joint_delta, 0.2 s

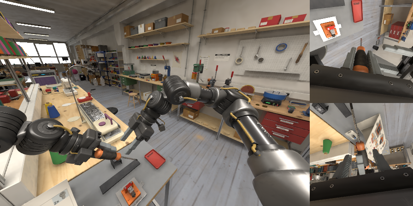R joints 104 35 -78 117 -58 19 88, 462 -39 360, 1 66 -75, -99 -11 -11, 56. L joints 116 34 -105 121 -33 10 10, 470 24 331, 9 -70 -71, 0 -71 71, 29. Torso joints 841. Base. Camera 136 -34 672, 85 -33 -40, -36 -93 0

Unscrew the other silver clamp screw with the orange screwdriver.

R469467486492511455495488 L499501500499500501499471 B500500500
